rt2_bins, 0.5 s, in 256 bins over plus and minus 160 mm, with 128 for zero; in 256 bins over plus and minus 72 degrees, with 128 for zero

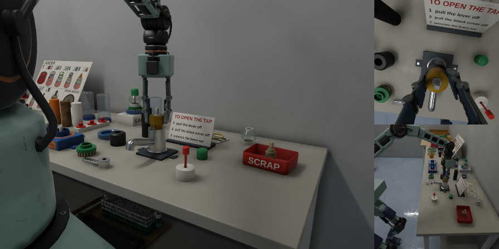R 554 355 122, 0 0 -100, 54 -84 0, 45. Camera 11 -234 299, 73 63 -25, 66 -76 1

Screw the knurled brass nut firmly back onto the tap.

0 128 128 128 128 128 130 150
